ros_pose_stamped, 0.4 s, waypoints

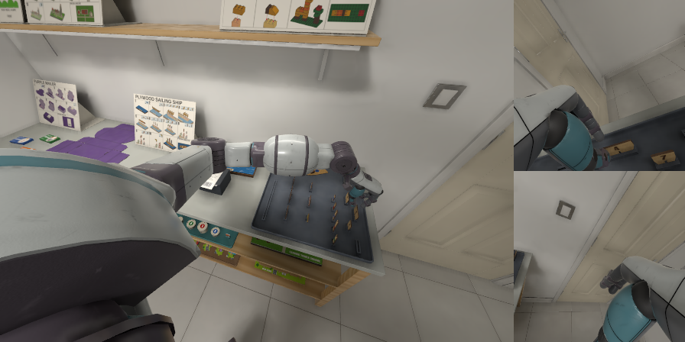R 648 -246 496, 0 0 -100, 100 0 0, 119, tips 21 -14 152, 30 130 154, 6 130 155. L 753 82 65, 4 -8 -100, -68 73 -9, 5, tips 22 -39 154, 24 -76 155, 9 -54 93. Base. Head 48 44. Camera 175 61 639, 49 53 -69, 74 -68 0
right_pose: {position: {x: 0.6481, y: -0.2462, z: 0.4962}, orientation: {x: -0.707, y: -0.707, z: -0.001, w: 0.001}}
right_gripper: {position: 0.1190}
right_thumb: {thumb_x: 0.0213, thumb_y: -0.0136, thumb_z: 0.1519}
right_index: {index_x: 0.0300, index_y: 0.1296, index_z: 0.1536}
right_middle: {middle_x: 0.0057, middle_y: 0.1303, middle_z: 0.1545}
left_pose: {position: {x: 0.7525, y: 0.0825, z: 0.0645}, orientation: {x: -0.366, y: 0.930, z: -0.044, w: 0.004}}
left_gripper: {position: 0.0052}
left_thumb: {thumb_x: 0.0217, thumb_y: -0.0394, thumb_z: 0.1536}
left_index: {index_x: 0.0240, index_y: -0.0756, index_z: 0.1553}
left_middle: {middle_x: 0.0088, middle_y: -0.0544, middle_z: 0.0927}
base: {forward: 0.0000, left: 0.0000, turn_left: 0.000}
head: {pan: 0.829, tilt: 0.767}

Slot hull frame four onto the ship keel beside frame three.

left_pose: {position: {x: 0.7515, y: 0.0824, z: 0.0505}, orientation: {x: -0.366, y: 0.930, z: -0.045, w: 0.004}}
left_gripper: {position: 0.0002}
left_thumb: {thumb_x: 0.0208, thumb_y: -0.0475, thumb_z: 0.1536}
left_index: {index_x: 0.0247, index_y: -0.0657, index_z: 0.1554}
left_middle: {middle_x: 0.0088, middle_y: -0.0538, middle_z: 0.0929}
base: {forward: 0.0001, left: 0.0002, turn_left: 0.000}
